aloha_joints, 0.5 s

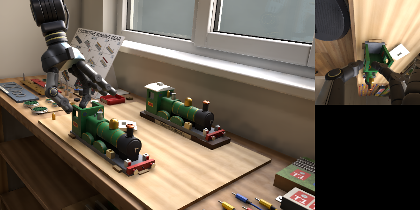R joints -25 24 5 139 -57 31 68, 470 107 114, 18 -35 -92, 96 27 8, 21, tips 0 -24 176, 30 124 157, 0 21 178, -30 117 164. Torso joints 478. Camera 260 -745 397, 47 83 -30, 88 -47 7
[-0.434, 0.417, 0.093, 2.434, -0.992, 0.540, 1.188, 0.14, 0.000, -0.024, 0.176, 0.030, 0.124, 0.157, 0.000, 0.021, 0.178, -0.030, 0.117, 0.164, 0.478]

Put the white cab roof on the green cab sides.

[-0.238, 0.337, 0.192, 2.387, -0.853, 0.484, 0.693, 0.39, 0.000, -0.043, 0.176, 0.030, 0.124, 0.158, 0.000, 0.042, 0.178, -0.030, 0.124, 0.158, 0.477]
